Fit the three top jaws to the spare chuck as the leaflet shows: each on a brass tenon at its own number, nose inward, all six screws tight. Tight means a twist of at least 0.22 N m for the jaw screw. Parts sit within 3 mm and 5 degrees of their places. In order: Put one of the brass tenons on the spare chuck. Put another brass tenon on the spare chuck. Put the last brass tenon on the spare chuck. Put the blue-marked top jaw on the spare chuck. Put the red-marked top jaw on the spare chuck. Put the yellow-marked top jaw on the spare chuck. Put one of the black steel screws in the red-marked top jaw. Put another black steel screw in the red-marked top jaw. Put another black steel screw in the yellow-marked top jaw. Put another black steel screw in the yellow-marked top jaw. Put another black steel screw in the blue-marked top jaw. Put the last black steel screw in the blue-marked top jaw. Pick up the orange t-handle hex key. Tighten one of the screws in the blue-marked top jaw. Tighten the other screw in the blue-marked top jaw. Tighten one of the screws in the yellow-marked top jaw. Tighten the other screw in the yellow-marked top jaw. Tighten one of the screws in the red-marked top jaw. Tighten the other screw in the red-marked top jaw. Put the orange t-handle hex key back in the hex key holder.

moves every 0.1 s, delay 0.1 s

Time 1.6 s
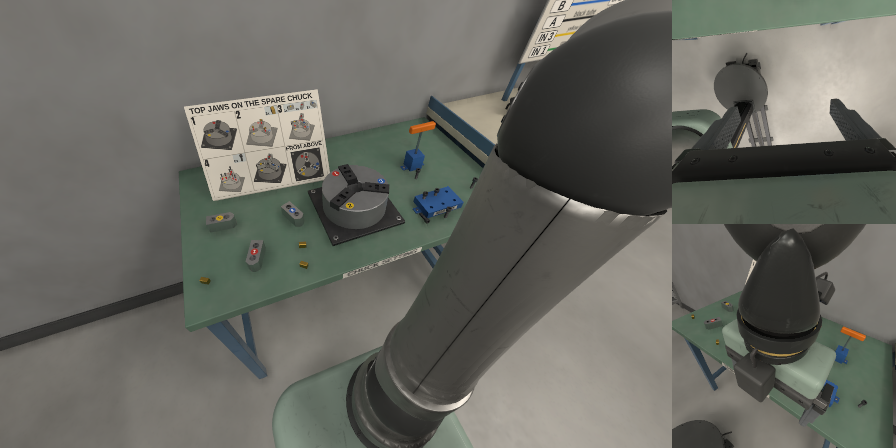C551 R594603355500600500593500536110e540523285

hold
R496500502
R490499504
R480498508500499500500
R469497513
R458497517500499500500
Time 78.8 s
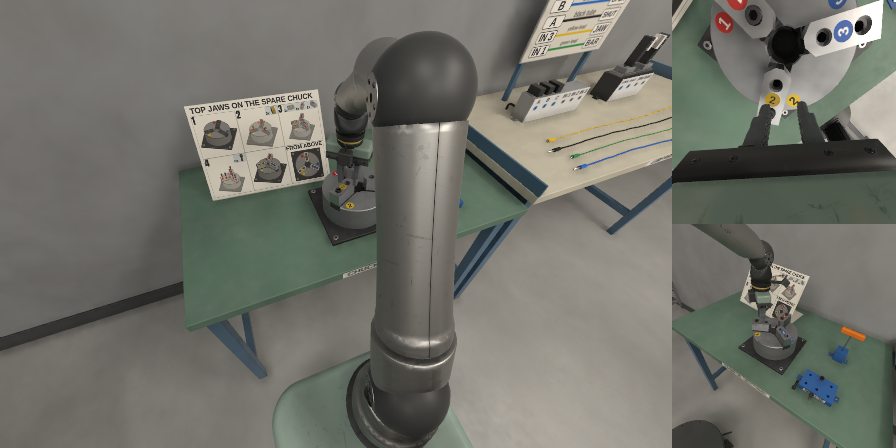C551 R518631399500600500594500467031e525534318

R561499519500501500503
R562503519500501500500
R562507519
R561509519
R561512519500501499500e528519521
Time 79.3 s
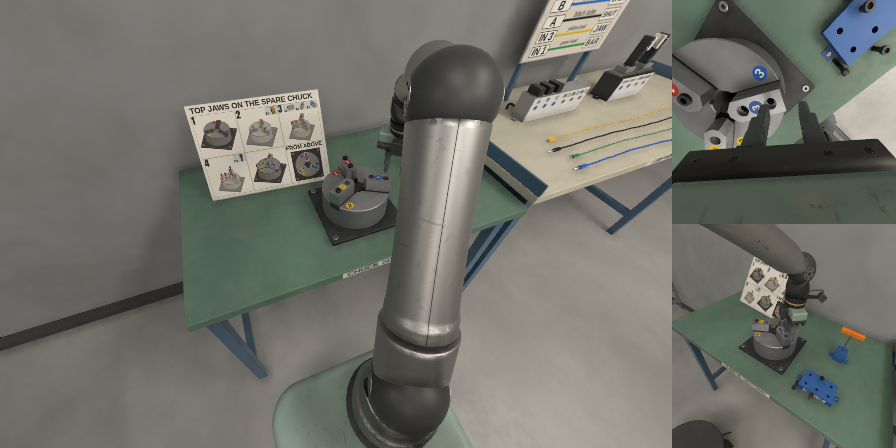C551 R549633409499600500594500466034e535538325

R561516519
R559519518500501500500
R554524517
R548529515
R533527510501501499500
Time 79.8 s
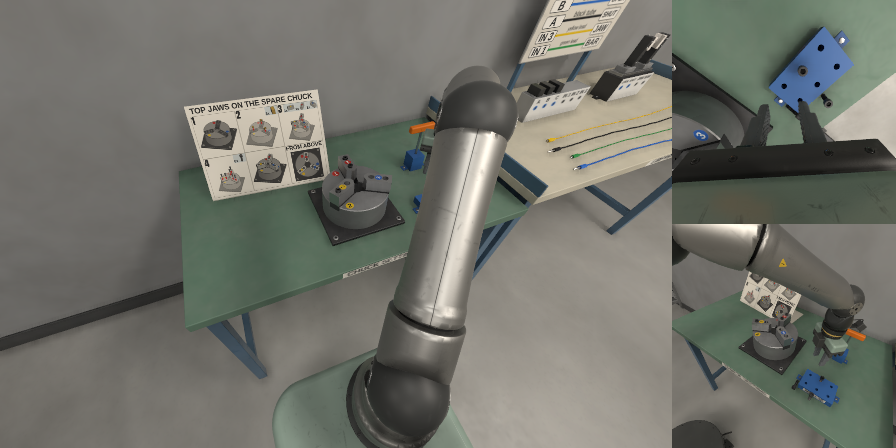C551 R583645419500600499594500465034e553556340

R517522505
R505514502
R502509501
R500504500500500500500
hold
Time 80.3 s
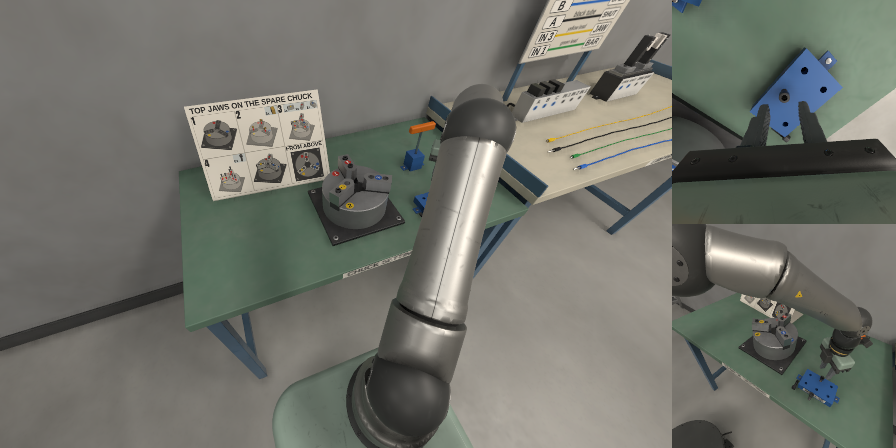C551 R588653421500600500593500464034e556561343

hold
R500506500
R501514501
R501519501
R500520500
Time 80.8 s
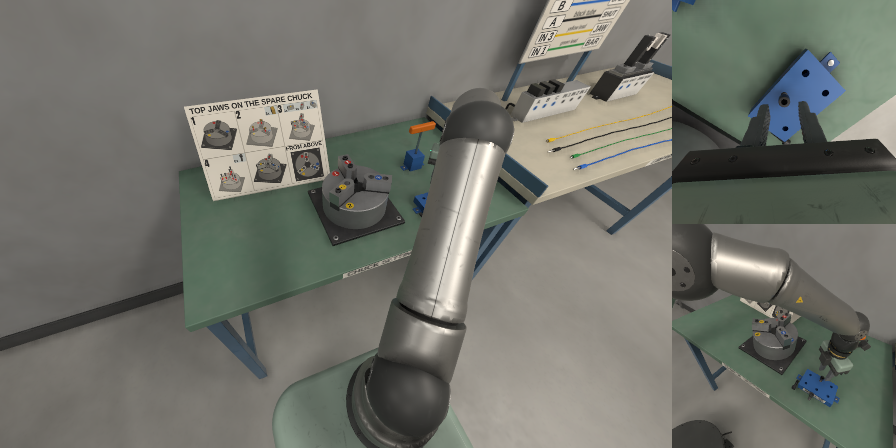C551 R588657421500600500593500464034e556562344

R500516500
R500509500
R500504500
hold
hold
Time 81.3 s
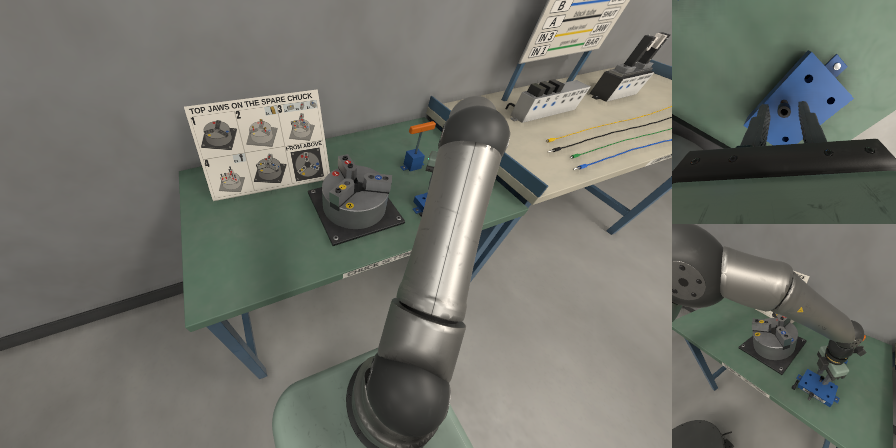C551 R588663421500600500593500464034e557565346

R500500500500500500466
hold
hold
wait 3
R500496500
R500491500
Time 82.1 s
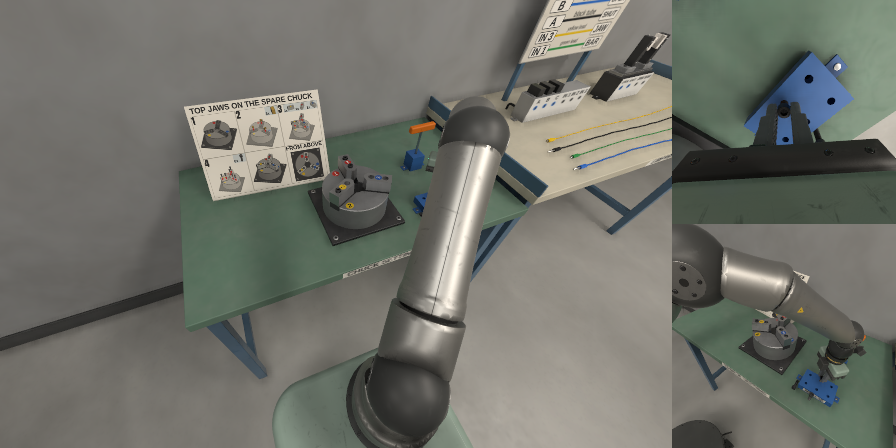C551 R588663421500600500593500464015e557565346

R500483500
R498474499
R491462498
R481453496
R468453493
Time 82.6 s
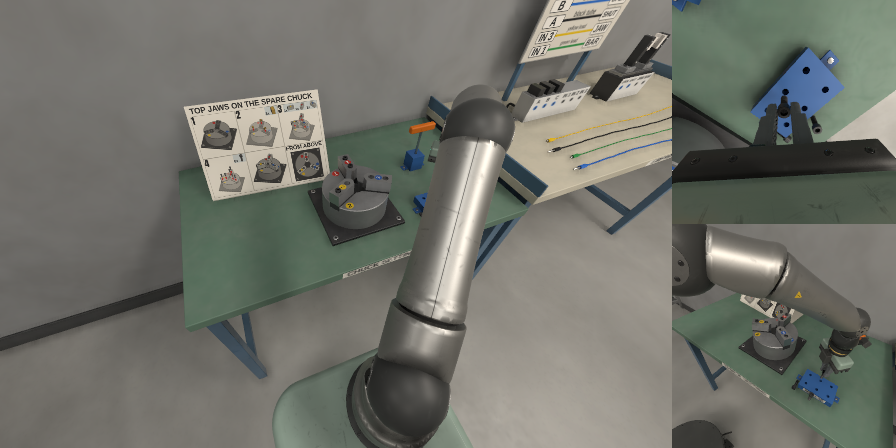C551 R586651420500600500593500464015e555559342

R456457490
R448464488
R443471486500501500500
R440477486
R439482486
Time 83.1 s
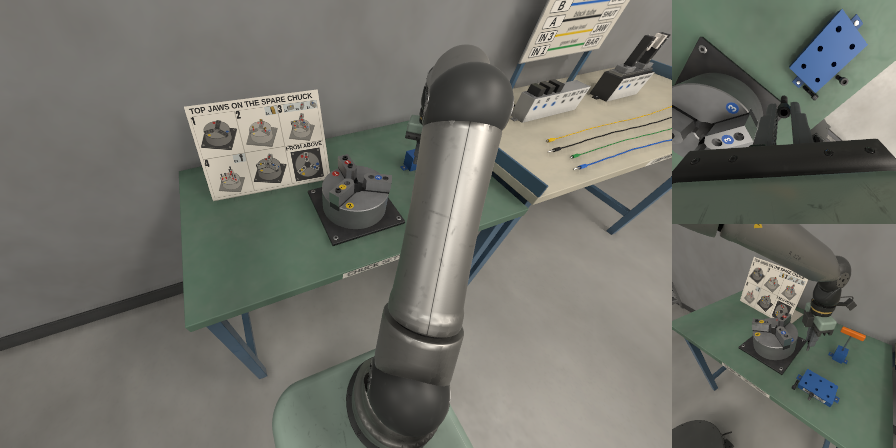C551 R562629415501600501593500463015e541543330

R439487486499501501500
R438490486
R437495486
R440501486
R453508489
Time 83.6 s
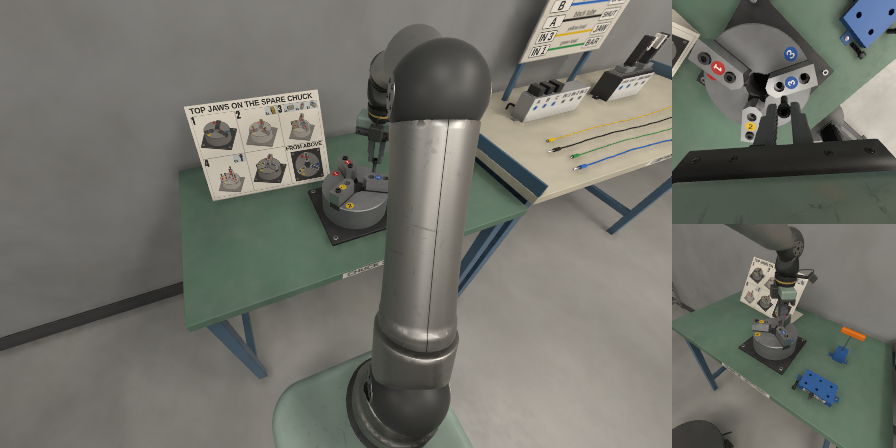C551 R527622407500600500593500462015e528536321

R467513493
R483513496
R495510499
R500505500
hold
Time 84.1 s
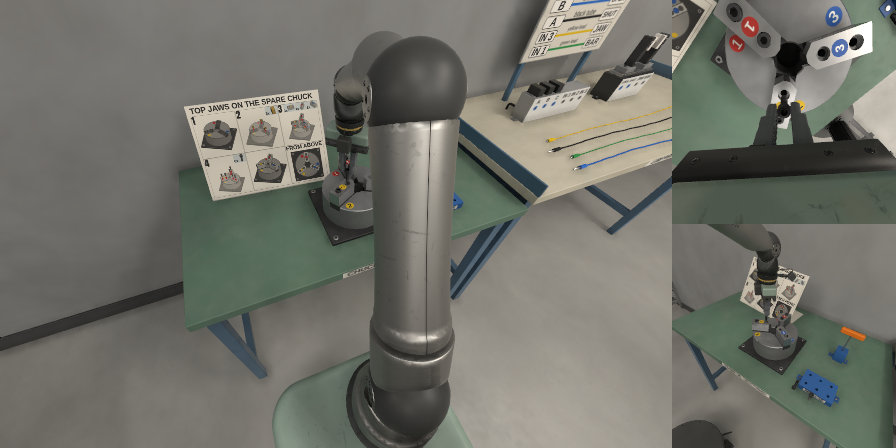C551 R512628403500600500593500462015e523535320

hold
hold
R501502500
R501504501
R500506501
R500507500
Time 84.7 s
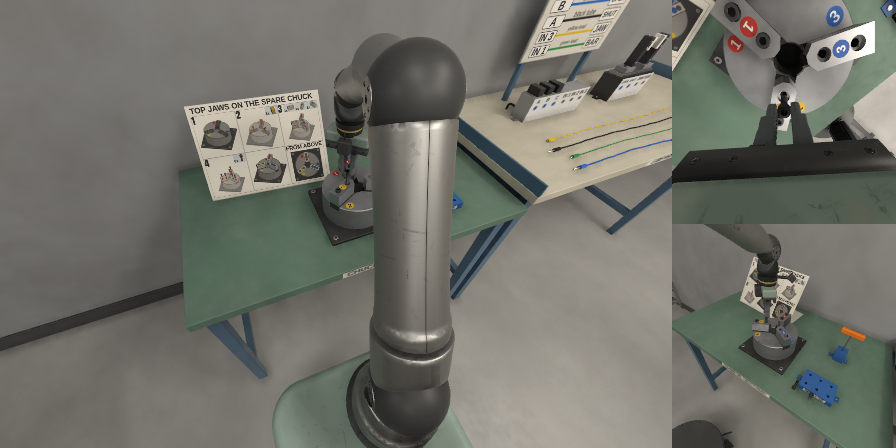C551 R512629403500600500593500462015e523536321

R500511499
R500514500
R500515501
R500514500
R500510500
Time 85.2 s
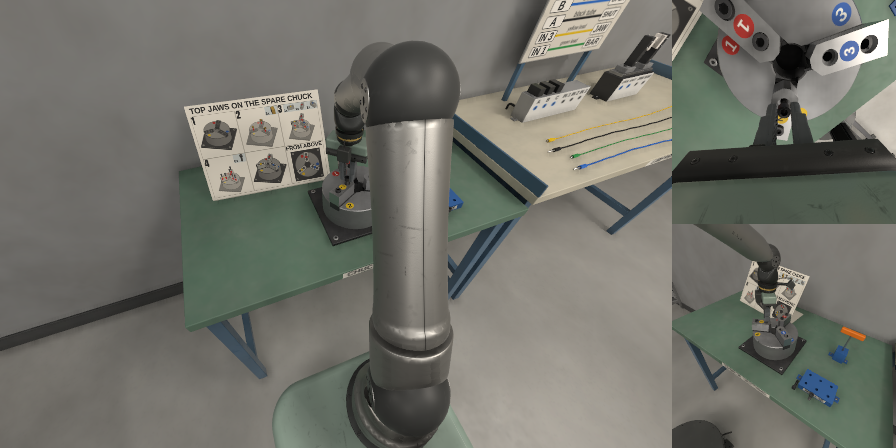C551 R512635403500600500593500462015e522537323

R500505500
hold
R500500500
hold
R500500500
R500500500500500500516
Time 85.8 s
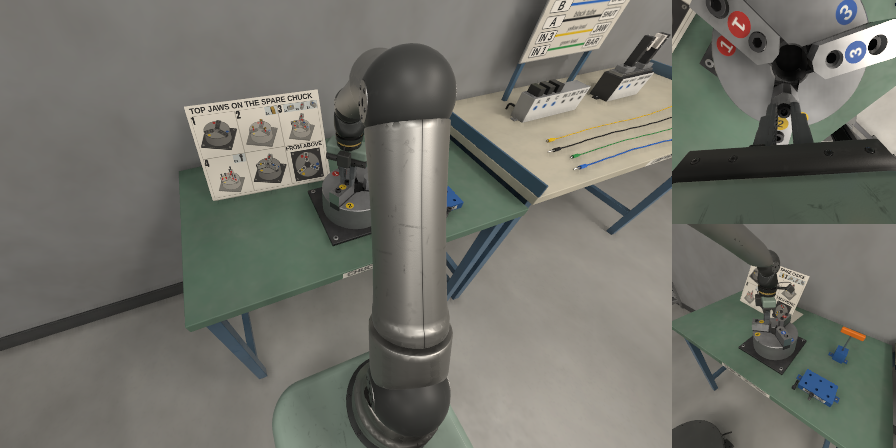C551 R512638403500600500593500462015e522538324

hold
hold
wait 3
R500496500
R502492500
R512487499
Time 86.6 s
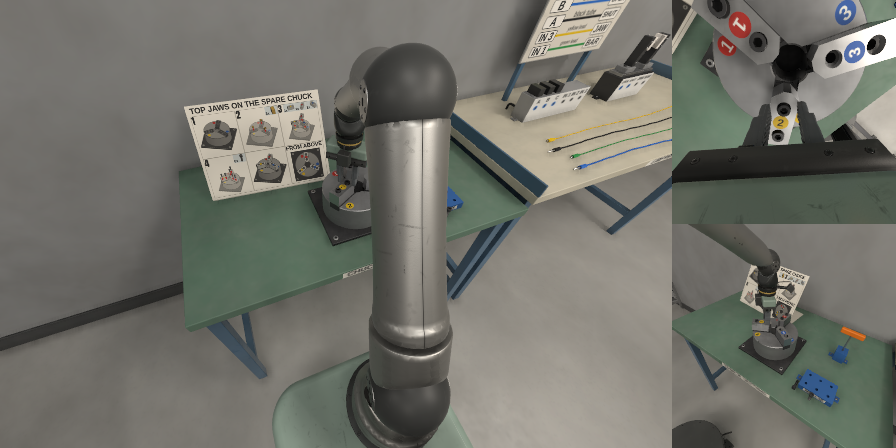C551 R512637403500600500593500462031e522538324

R525484499500501500500
R543487499
R557493498500501500500
R564500498500502500500
R565504498500502500503e526503502
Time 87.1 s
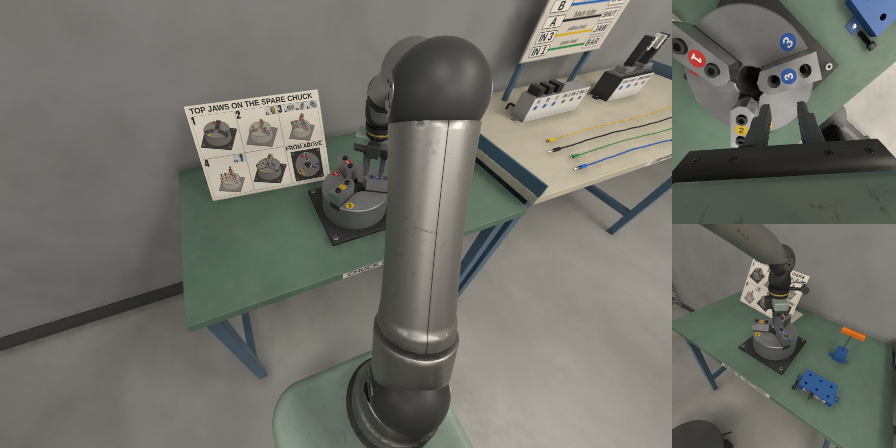C551 R537632403500600500592500460031e531535320

R565508498
R565511498500501500500
R563514498500502499500
R563518498500502499500
R560523498500502500500
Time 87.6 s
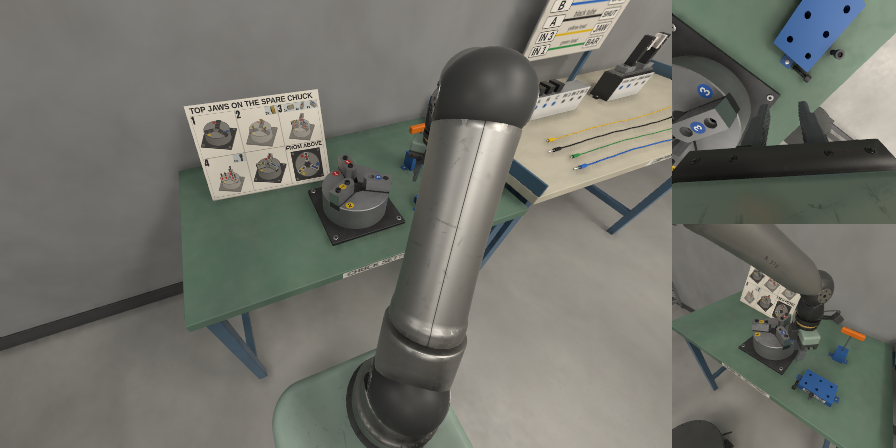C551 R569637402500600500591500458034e542538323

R556527498
R544530498
R529529499
R514521500
R504512500
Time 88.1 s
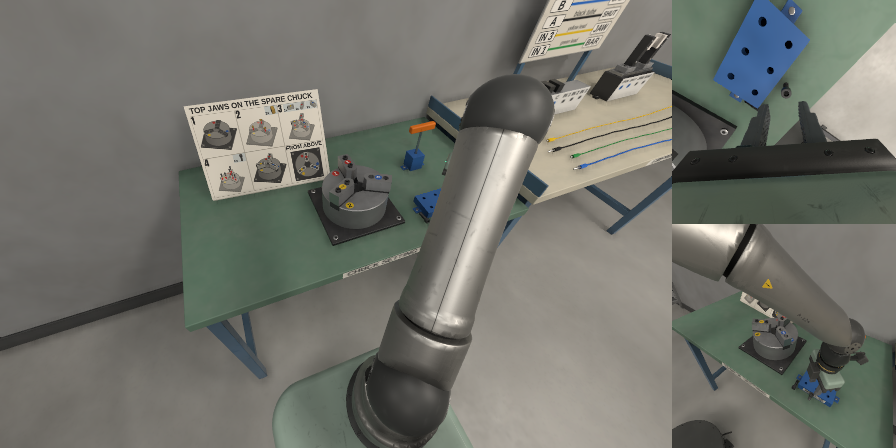C551 R593653401499600500590500457034e556549332

R500505500
hold
hold
R500507500500501500500
R500514500
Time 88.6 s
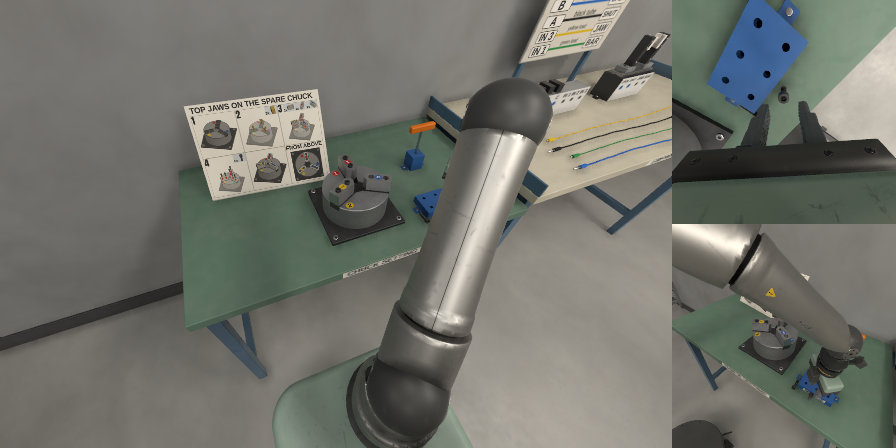C551 R593654401500600500590500456034e556549332

R499519501
R499520500
R500516500
R500509500
R500504500
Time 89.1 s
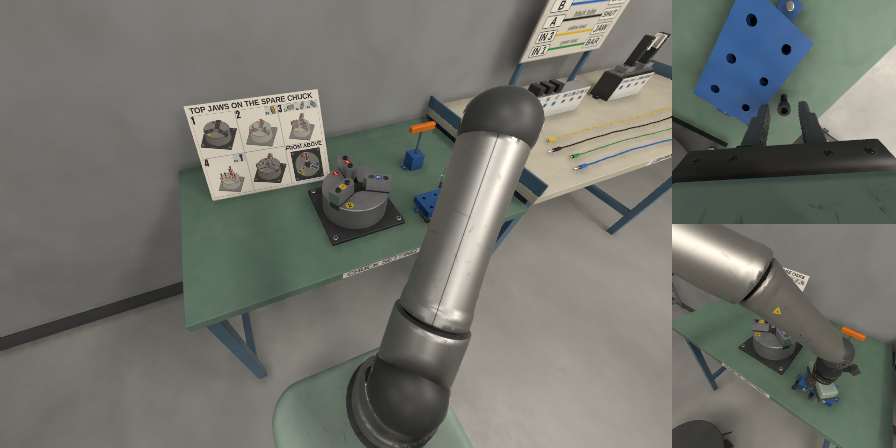C551 R593664401500600500590500456034e558553335

hold
hold
R500500500500500499466
hold
R500499500500500500500
hold
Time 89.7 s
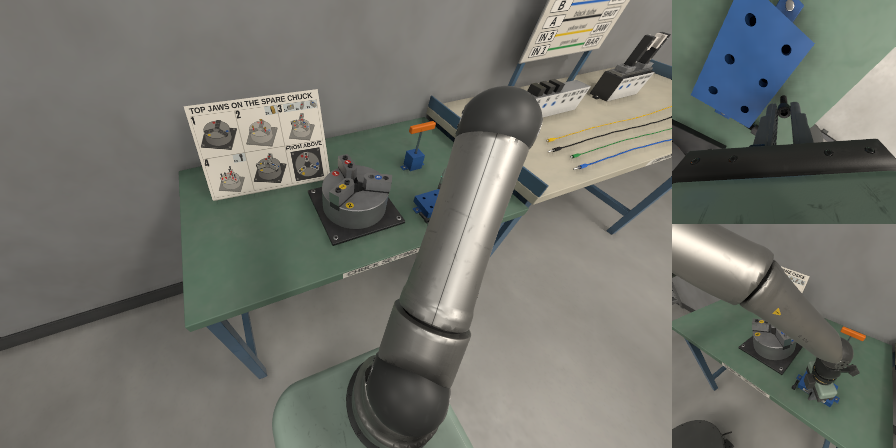C551 R593664401501600500590499456015e558553336

hold
hold
R500497500
R499493500
R494485501
R486476502500499500500
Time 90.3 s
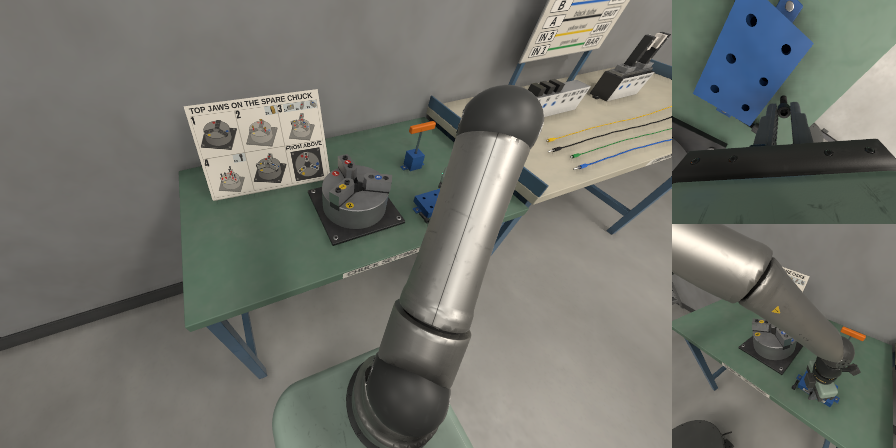C551 R593662401500600500590500456015e557553335

R472465504500498500500
R460458506500498500500
R453457507500497500500
R450460507499496500500
R448463508499496501500
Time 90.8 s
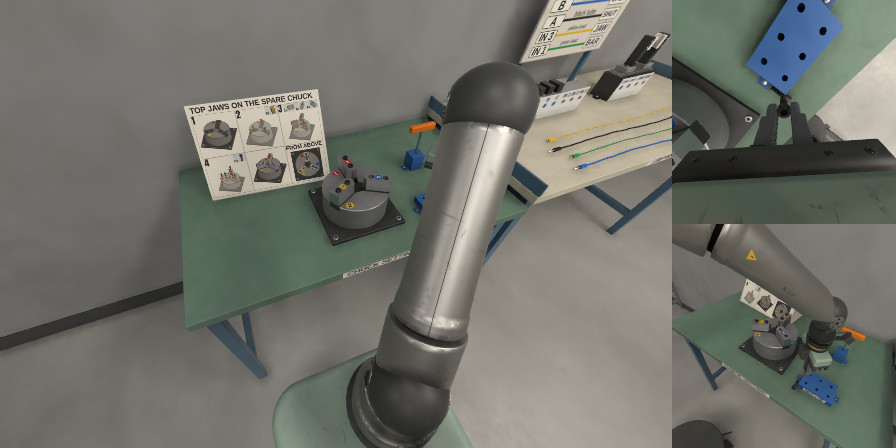C551 R576643403501600501591500459015e547543328

R446465509500496501500
R446469508500497500500
R448476507500497500500
R460490506
R475503504500499500500
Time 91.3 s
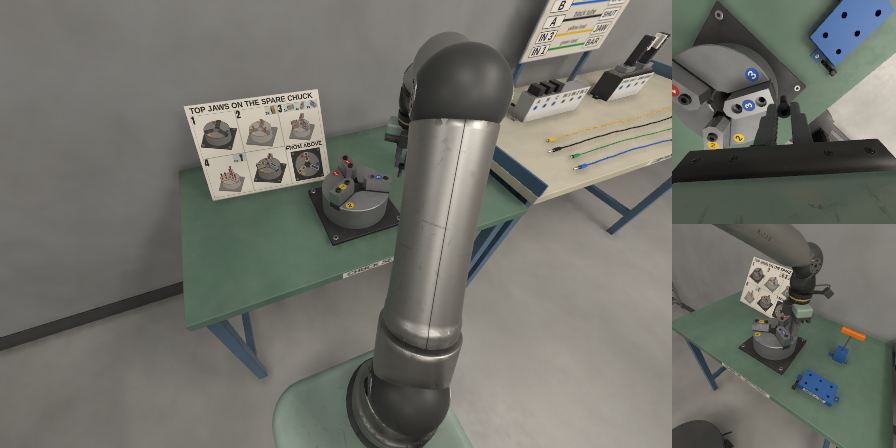C551 R547626408500600500594500465015e535537323

R489509502
R497507500
R501503500500499501500
hold
R500500501500500500500
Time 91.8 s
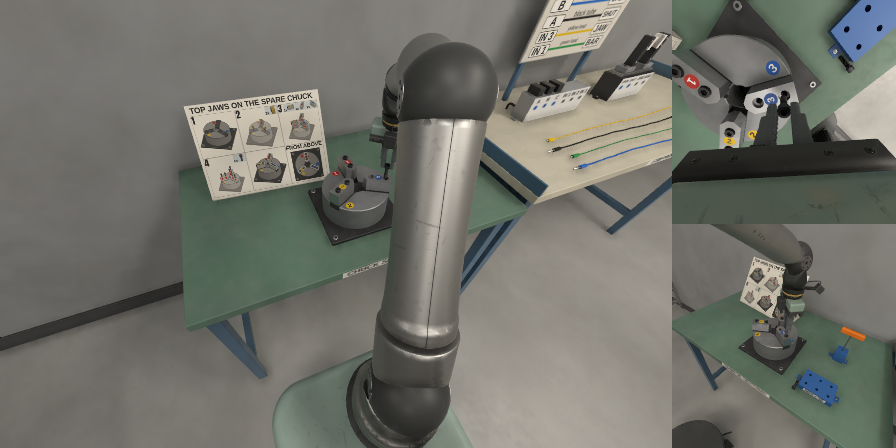C551 R540628409500600500594500467015e532538324

R500500500
hold
R500501500
R499503500500500499500
R500506500
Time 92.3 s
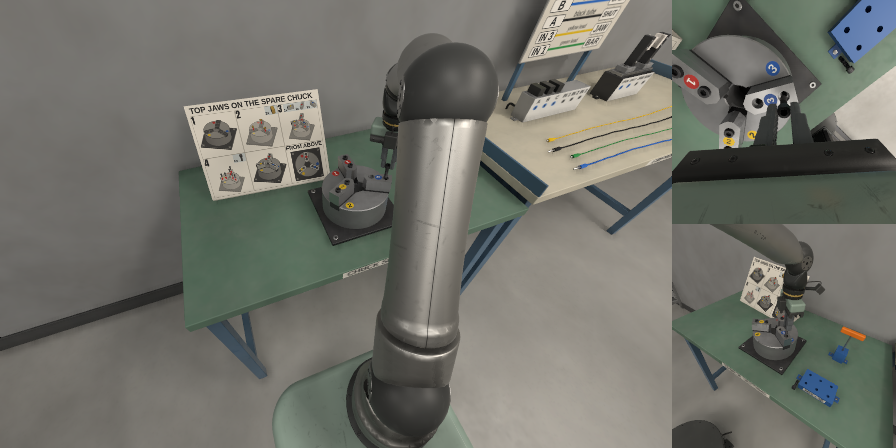C551 R540628409500600500594500467015e532538324

R500508500
R500511500
R500514500
R500516500
R500515499
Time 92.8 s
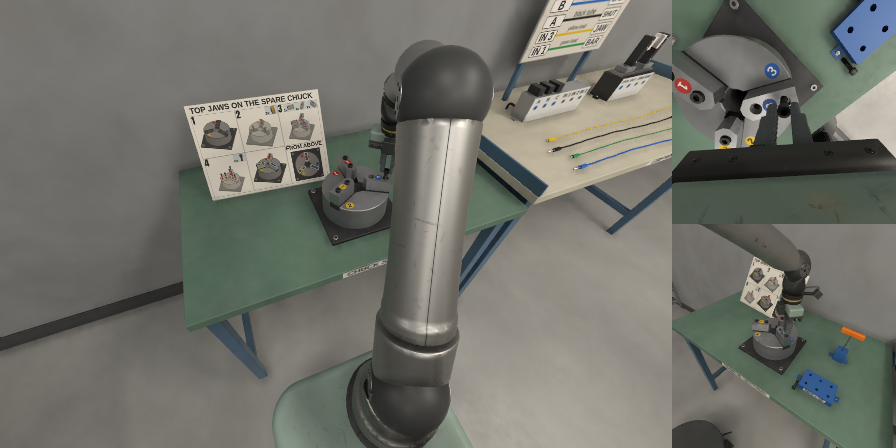C551 R540633409501600500594499467015e532539326

R500510500
R500505500
hold
hold
hold
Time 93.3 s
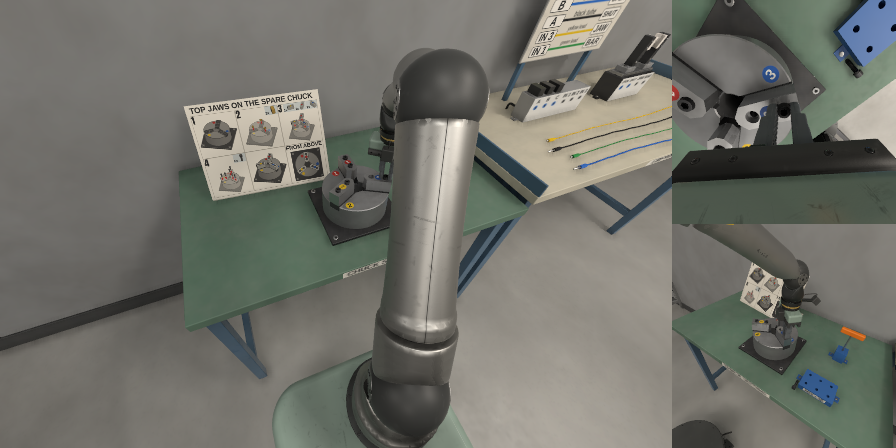C551 R540638409501600500594499467015e532540327

R500500500500500500516
hold
hold
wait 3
R500497500
R501493500
